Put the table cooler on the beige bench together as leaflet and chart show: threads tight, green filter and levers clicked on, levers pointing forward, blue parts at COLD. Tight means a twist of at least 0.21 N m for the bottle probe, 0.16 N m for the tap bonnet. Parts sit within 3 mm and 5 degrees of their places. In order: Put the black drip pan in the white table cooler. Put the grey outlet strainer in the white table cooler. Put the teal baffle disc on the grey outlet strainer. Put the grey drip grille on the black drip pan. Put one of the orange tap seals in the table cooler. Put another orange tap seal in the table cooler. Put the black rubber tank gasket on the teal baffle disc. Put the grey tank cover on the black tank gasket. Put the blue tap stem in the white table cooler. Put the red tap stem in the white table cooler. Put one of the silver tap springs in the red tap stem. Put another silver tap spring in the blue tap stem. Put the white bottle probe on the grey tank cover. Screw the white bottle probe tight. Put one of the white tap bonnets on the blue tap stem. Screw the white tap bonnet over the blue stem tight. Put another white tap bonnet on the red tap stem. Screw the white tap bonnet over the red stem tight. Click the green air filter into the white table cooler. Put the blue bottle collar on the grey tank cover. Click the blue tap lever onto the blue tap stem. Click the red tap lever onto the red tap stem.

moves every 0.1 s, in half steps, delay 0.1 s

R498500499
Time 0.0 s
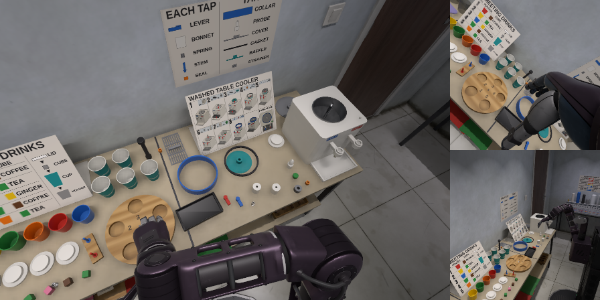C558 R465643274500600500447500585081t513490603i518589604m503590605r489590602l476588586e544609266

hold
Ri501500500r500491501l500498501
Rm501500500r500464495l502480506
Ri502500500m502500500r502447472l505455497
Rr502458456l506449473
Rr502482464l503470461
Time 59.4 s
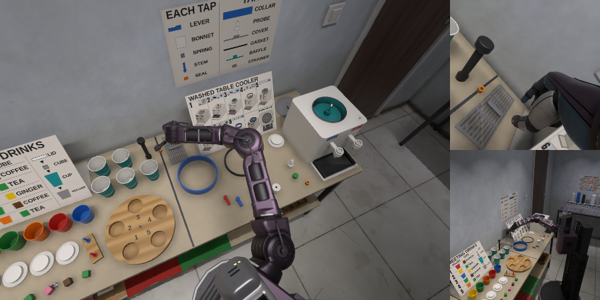C558 R449715398507599513453492588015t513520604i513558606m505536562r492534555l482533550e524659352

R480594550506514499500
R488578529504508501500
R496546512
hold
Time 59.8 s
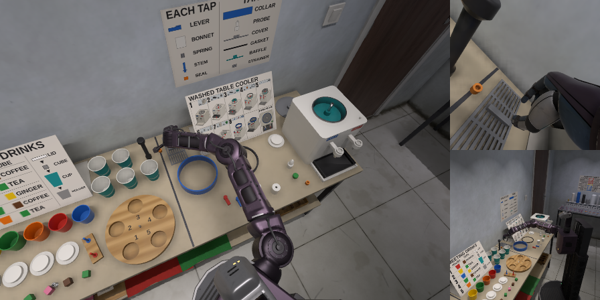C558 R446733407509599514460490591014t513520604i513558606m505536562r492534555l482533550e511671350

R498500499
hold
hold
R498522499
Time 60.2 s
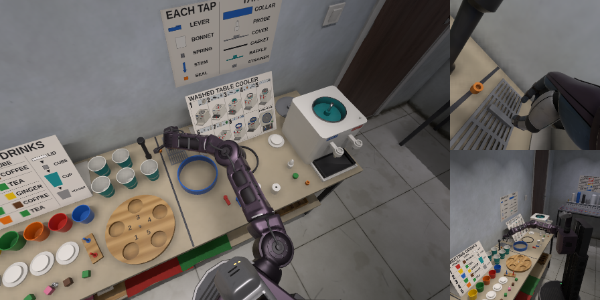C558 R445734407508599515460490591014t513520604i513558606m505536562r492534555l482533550e510673350

R497546498501502498500
R497556498
R500550497
R501538498
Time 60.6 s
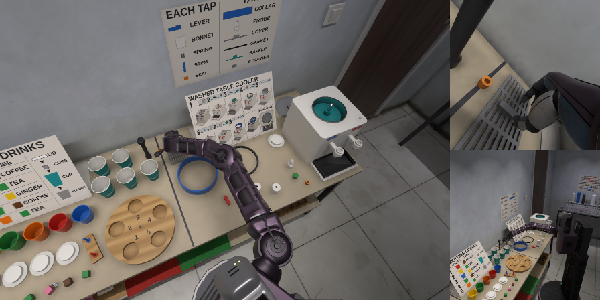C558 R445743408509598515460490591014t513520604i513558606m505536562r492534555l482533550e507678349

R501524498
R501512498
Re497498498
R501506498
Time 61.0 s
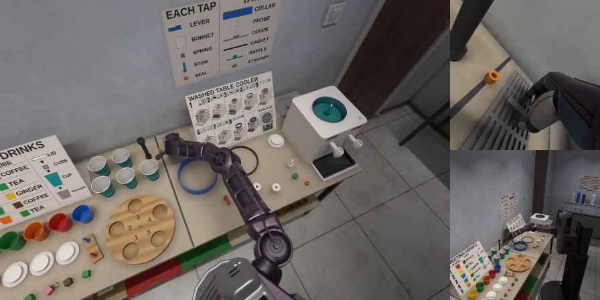C558 R445747407509598515460490591014t512521604i513558606m505536562r492534555l482533550e506681348

hold
Rt501498501
Rt501503501i500495500
hold
Rt501505500i500494500
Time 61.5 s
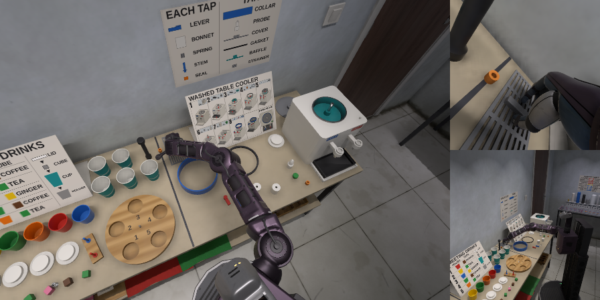C558 R445747407509598515460490591013t512521604i513557606m505536562r492534555l482533550e505680348

Rt501506500i500494500
Rt500506500i500494500
Rt501506500i501494500
Rt501506500
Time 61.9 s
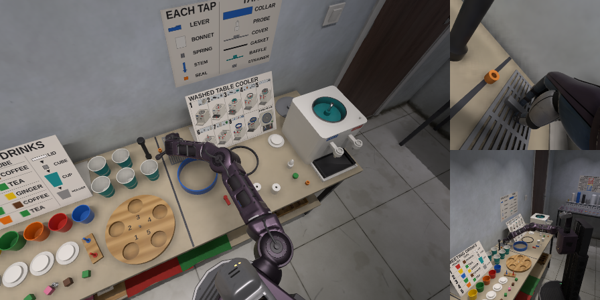C558 R445747407509598515460490591004t512526605i513550606m505536562r492534555l482533550e505680348

Rt501505498i501494498
Rt502506498i501493497m500500498r500500498l500500498
Rm500500497
Rr500500497
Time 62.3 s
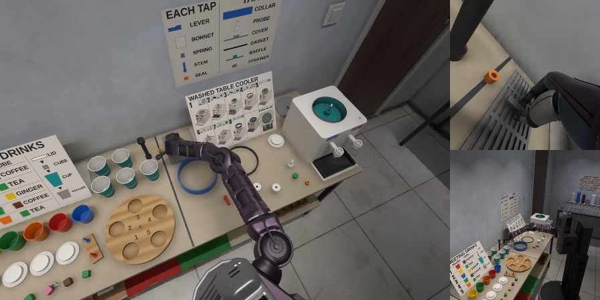C558 R445747407509598515460490591002t512527605i514548606m505536562r492534555l482533549e505680348

Rm500500497l500500498
hold
Rm500500498r500501498l500501498
hold
R501504498
R501494498
R498478499
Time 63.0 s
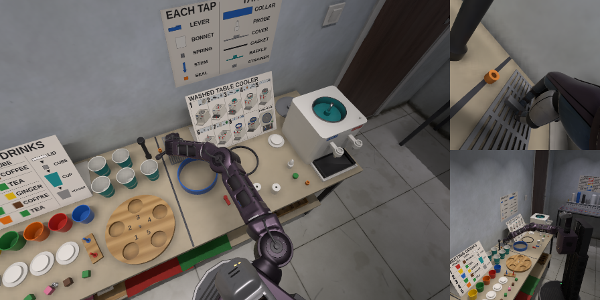C558 R445747407509598515460490591002t512528605i514548606m505536557r492535550l482534545e505680348

R498448499502496501500
R501422496503494500500
R502402497506488499500t500505499i500495499
R501392496508482499500e537438508
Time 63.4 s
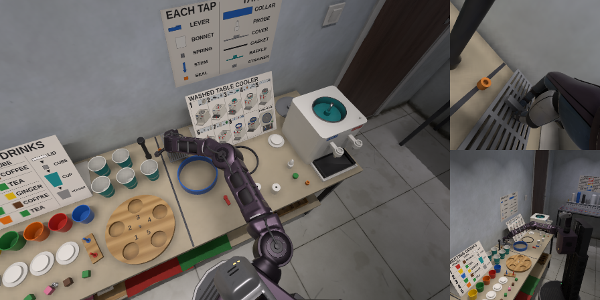C558 R445739408509598516458489590002t513527605i514548606m505536557r492535550l482534545e508675350

R501388488510476497500l501500501e540438508
R503388477510474497500t501506498i501495498e545436504
R503396457511472498500e553442503
R503404440512470497500
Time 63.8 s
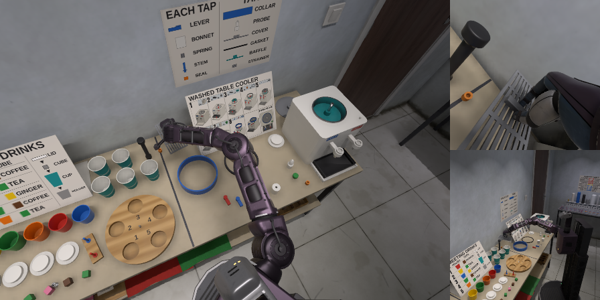C558 R445717406507597524445484582002t512527605i513548606m505536557r492535550l482534546e517663351

R504416422514468495500
R505426411514468495500
R504436402512468497500
R505442398511468496500i501494498
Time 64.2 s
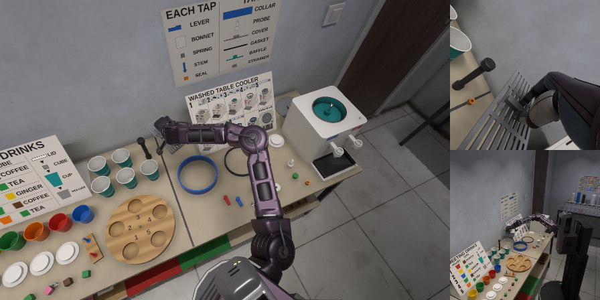C558 R446701394503594533430479568002t512527604i513548606m505536557r492535550l482534546e528653351

R506446396511468496500m500501500e534470491
R505448395511468496500l500500499e530470490
R505450395512468497500e526472489
R506450394512468497500
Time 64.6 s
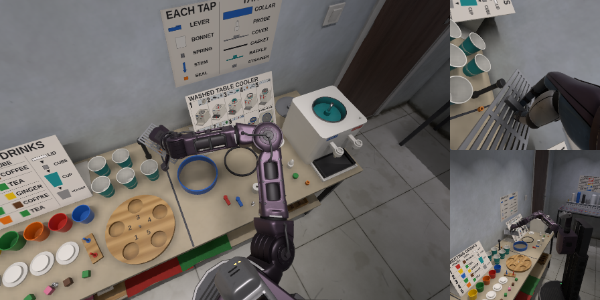C558 R447688372496591542415475546003t512527604i514548605m505537557r492535550l482534546e536647350

R506450394511468496500
R505452401511470496500
R501468436508480496500
R499488474
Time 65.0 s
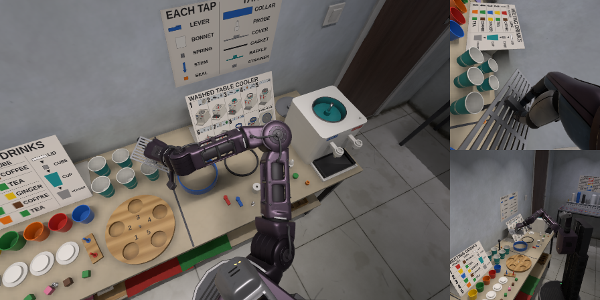C558 R448677352488586549407473524003t512527604i514548605m505537557r492535550l482534545e539642347

hold
hold
R500500497
hold
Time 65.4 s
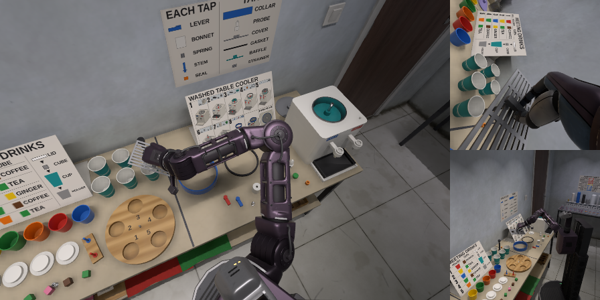C558 R448676349487586549406474520003t513527604i514548605m505537557r492535550l482534545e539641347

hold
R499500494
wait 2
Rt500505499i501495499l500500501
hold
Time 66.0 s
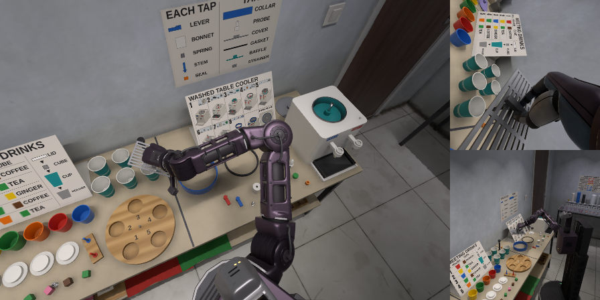C558 R448676348487586549406474520003t513527604i514548605m505537557r492535550l482534545e538641347

hold
B499499500
B497496499
B494491498
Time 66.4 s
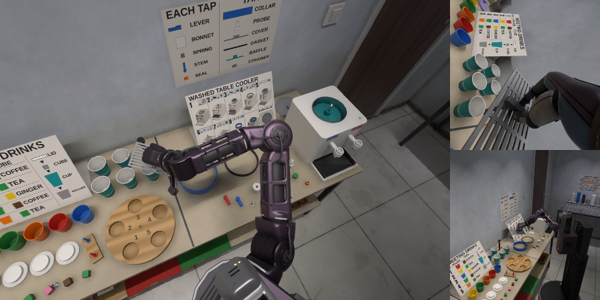C558 R448676349487586549406474520003t512527605i514548606m505537557r492535550l482534546e539641347

B490486497
B487482496
B484478495
R500498497 B481474495
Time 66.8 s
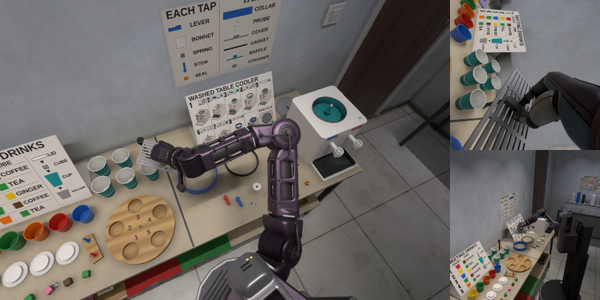C558 R455676351488586549406474521003t512527605i514548606m505537557r492535550l482534546e546641349

B478469494
B475465493
B473462492
B470459491
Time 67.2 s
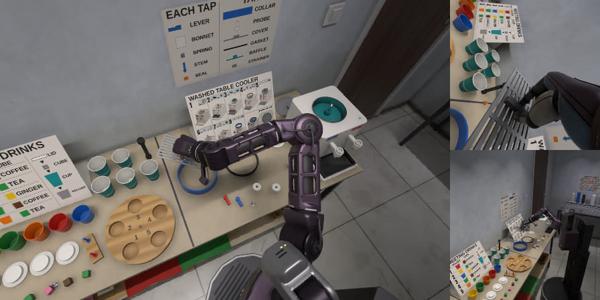C558 R473676358489586550406474523003t512527605i514548606m505537557r492535550l482534546e564641353

B468456491
B465453490
B464450489
B462448489
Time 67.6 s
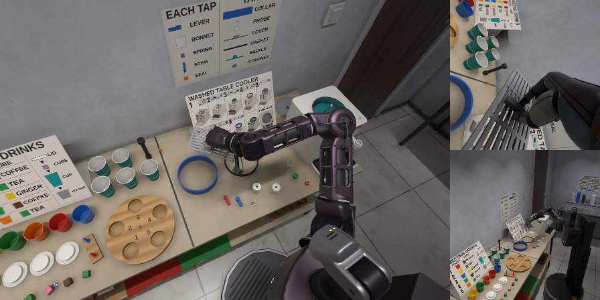C558 R499676367490586550407474526003t512527605i514548606m505537557r492535550l482534546e590641359

B461446489
B460444488
B459443488
B457442488
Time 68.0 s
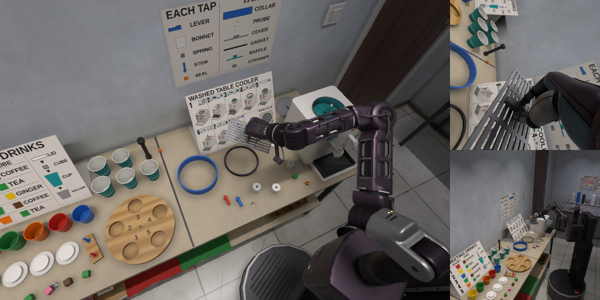C558 R532676376492586550408474529003t512527605i514548606m505537557r492535550l482534546e623641366

B457442488
Rt501506498 B457441487
B458442487
B457441488
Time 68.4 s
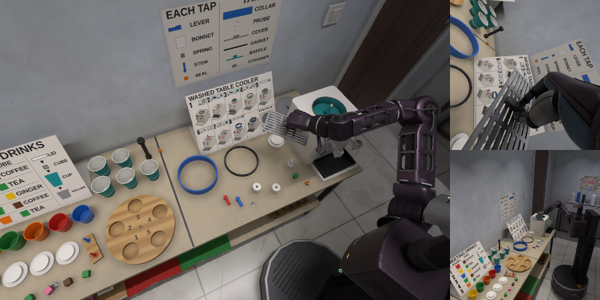C558 R569676386494586551409474533003t512527605i514548606m505537557r492535550l482534546e658641372

B458442488
B459444488
B460446489
B462448489
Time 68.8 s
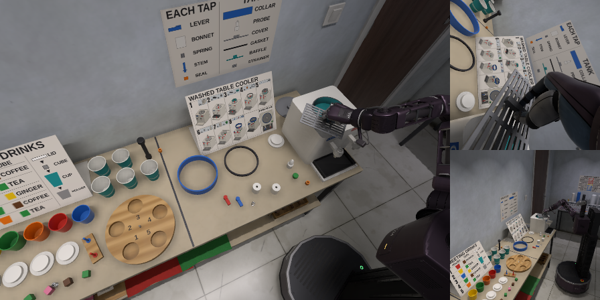C558 R605676394496586551410474536003t512527604i514548606m505537557r492535550l482534546e694641376

B464450489
B465452490
B467454491
B470458491
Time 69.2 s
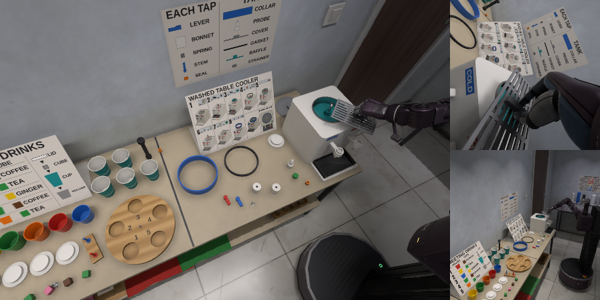C558 R636676399497586551412474539003t512527604i514548606m505537557r492535550l482534546e725641379

B472461492
B474465492
B477468493
B480472494
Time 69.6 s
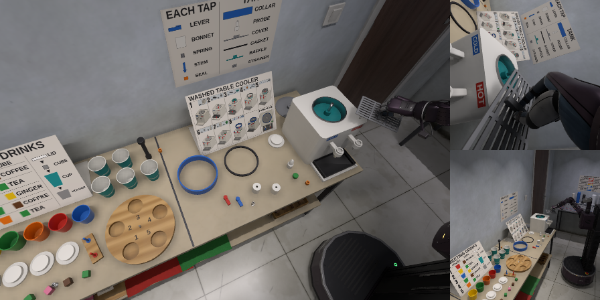C558 R661676403499586551413474541003t512527604i514548606m505537557r492535550l482534546e749641380

B483477495
B487481496
B490485497
Rt502505499i500495498 B493490498
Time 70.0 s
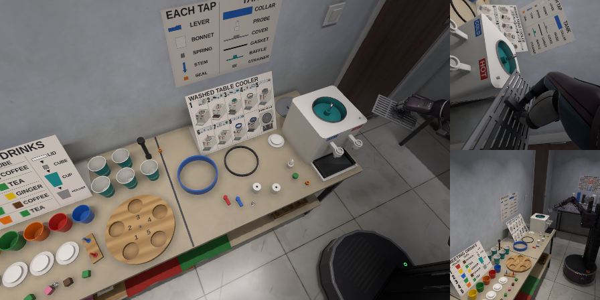C558 R676676404499586551413474543003t512527604i514548606m505537557r492535550l482534546e764641381

B496495499
hold
hold
hold
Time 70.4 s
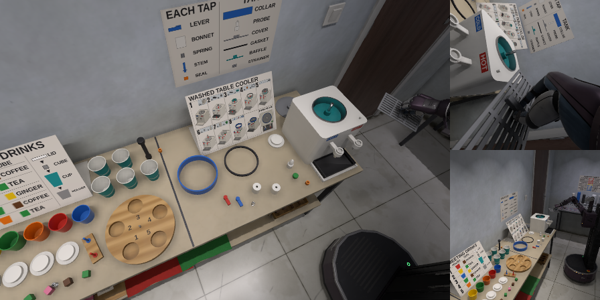C558 R680676405500586551413474543003t513527605i513548605m505537557r492535550l482534546e768641381

hold
hold
hold
Rt500506499
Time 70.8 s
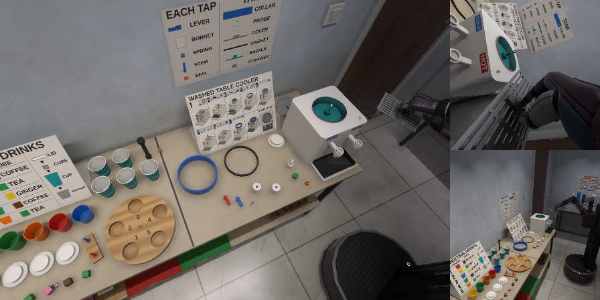C558 R680676405500586551413474543003t513527605i513548605m505537557r492535550l482534546e768641381

hold
hold
hold
R478520466505486496500
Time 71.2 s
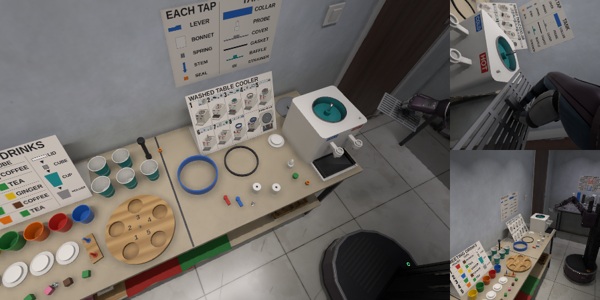C558 R680676405500586551413474543003t513527605i513548605m505537557r492535550l482534546e768641381

R458540433509472494500
R447550414513466493500
R447550414515464494500e447498507
R447552414513464493500
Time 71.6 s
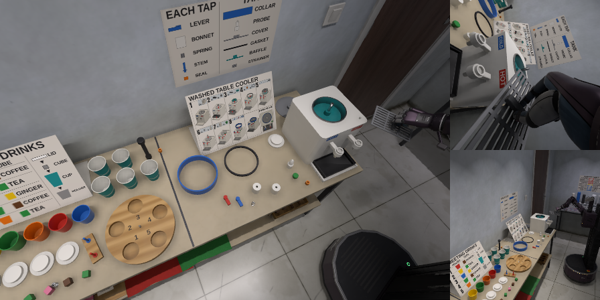C558 R672684393493582556406476525003t513527605i513548605m505537557r492535550l482534546e762641383

R448552417512464494500t499506498
R448552417512464494500
R448552417513464493500e422512503
R451556420513464493500e420514499
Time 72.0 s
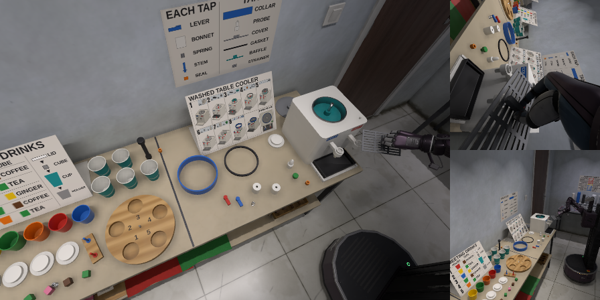C558 R661694376482577561402479498003t512527605i513548605m505537557r492535550l482534546e748642384

R451558425513464493500e421520498
R458564433512464491500e427528497
R464570442513466490500
R472580464513468490500
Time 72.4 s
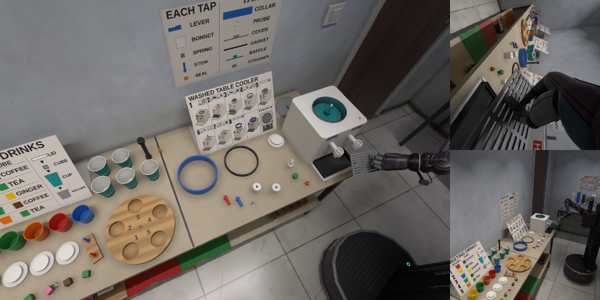C558 R651707362472573562405487472003t512527604i513548605m505537557r492535550l482534546e731646383

R478588486513470487500
R481582515508476489500
R479564537506484492500e500534510
R477544553e507522508
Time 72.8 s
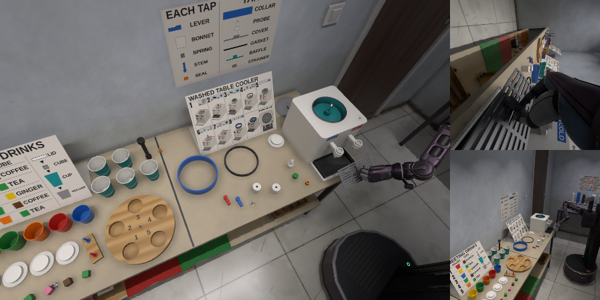C558 R646723361466571561411497454003t512527604i513548605m505537557r492535550l482534546e723656385

R475530556
R473522558
R476518555
R485510536
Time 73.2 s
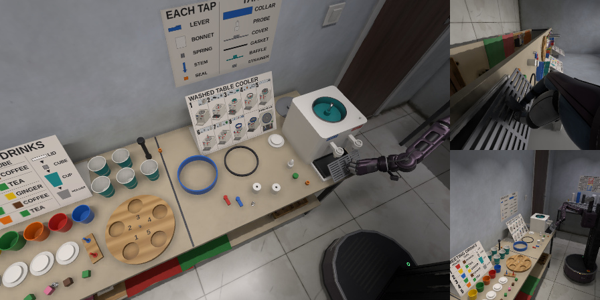C558 R641730373465571561412498452003t512527604i513548605m505537557r492535550l482534546e724661386

R494502511502498501500
hold
R500498497
hold
